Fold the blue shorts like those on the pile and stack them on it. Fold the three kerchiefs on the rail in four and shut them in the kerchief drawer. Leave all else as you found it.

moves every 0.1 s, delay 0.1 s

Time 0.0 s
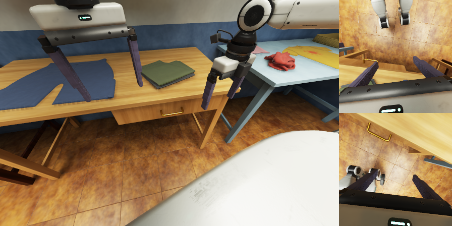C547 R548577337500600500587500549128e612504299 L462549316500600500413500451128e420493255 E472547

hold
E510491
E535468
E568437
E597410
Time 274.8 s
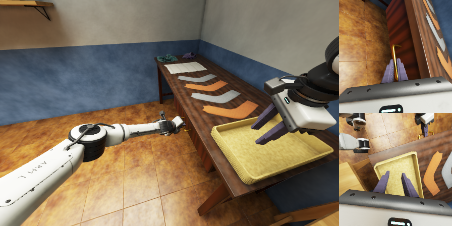C542 R573578310503598517515483597044e630512252 L523647383548562562568429519012e443568296 E500542

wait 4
L498501500
hold
L496501499
L495501499
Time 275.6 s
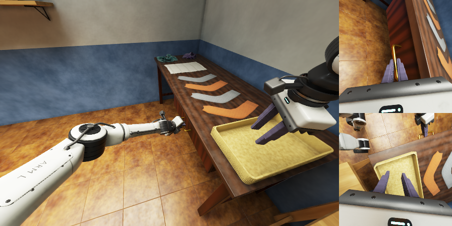C542 R573578310503599517515483597044e630512252 L523647383547563561568429520012e443568296 E500542

L493501498
L491501498
L490501497
L489501497
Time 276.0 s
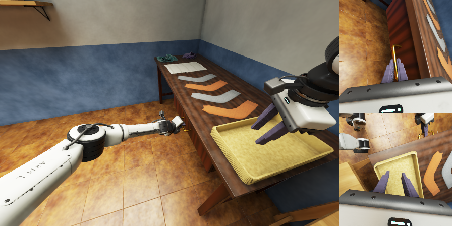C542 R573578310502599517515483597044e630512251 L522647383548563562568429520012e442568296 E500542

L490501497
L490501498
L490501498
L489501497
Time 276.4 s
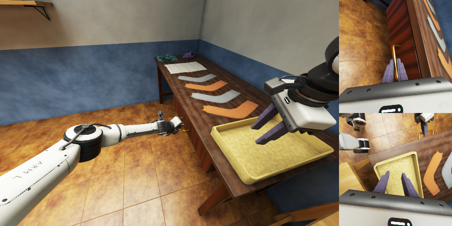C542 R573578310503599517515483597044e630512252 L520647383548563562568429520012e439569296 E500542

L489501497
L489501498
L489501498
L489501498
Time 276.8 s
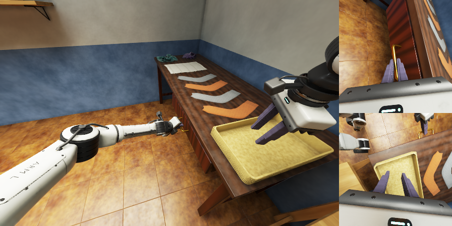C542 R573578310503599517515483597044e630512252 L518647382548563562567429520012e437569296 E500542

L489501498
L489501498
L488501498
L488501498
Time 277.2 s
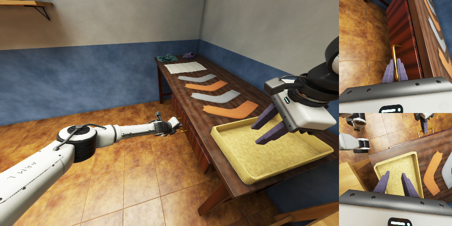C542 R573578310502599517515483597044e630512252 L517647382548563562567429520012e435569296 E500542

L489501498
L489501498
L488501498
L488501498
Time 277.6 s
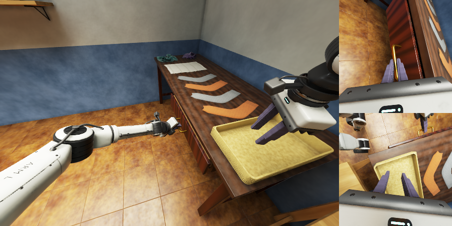C542 R573578310502599517515483597044e630512252 L515647381548563562567429520012e433569295 E500542

L488501498
L489501498
L489501498
L488501498
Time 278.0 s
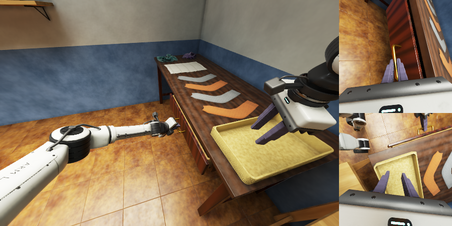C542 R573578310503599517515483597044e630512252 L513647380548563562567429520012e431569295 E500542

L488501498
L488501498
L488501498
L488501498
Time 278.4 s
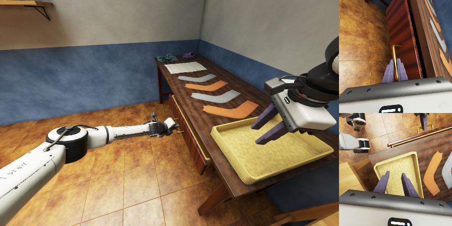C542 R573578310503599517515483597044e630512252 L511647380548563562567429520012e429569295 E500542

L489501498
L490501499
L490501499
L491501499
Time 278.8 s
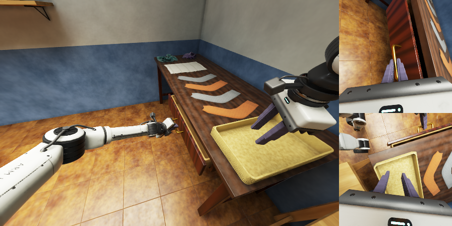C542 R573578310503599517515483597044e630512252 L510647380548563561567429520012e427569294 E500542

hold
hold
L490501499
L486501498
L481501496
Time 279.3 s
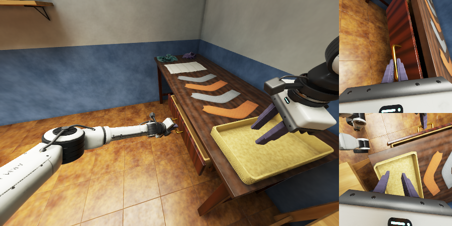C542 R573578310503599517515483597044e630512252 L509647379548563561567429520012e427569294 E500542

L476501495
L473501494
L473500494
L473500494
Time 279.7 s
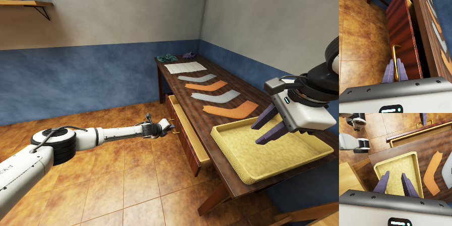C542 R573578310502599517515483597044e630512251 L503647378548563561567429520012e420569293 E500542

L473500495501500501500
L473500495
L473500495
L472500495
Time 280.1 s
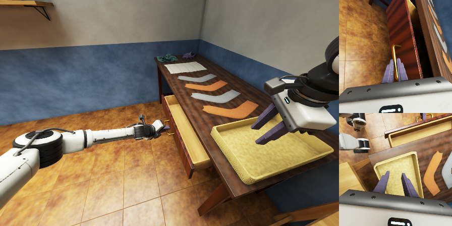C542 R573578310502599517515483597044e630512252 L495647375548562561567429520012e412569290 E500542

L472500495
L472500495
L472500495
L472500495
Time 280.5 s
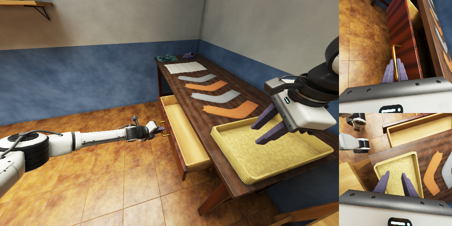C542 R573578310502599517515483597044e630512251 L486647373548562561567429520012e405568287 E500542

L472499495501499501500
L472499495
L472499495
L471499495
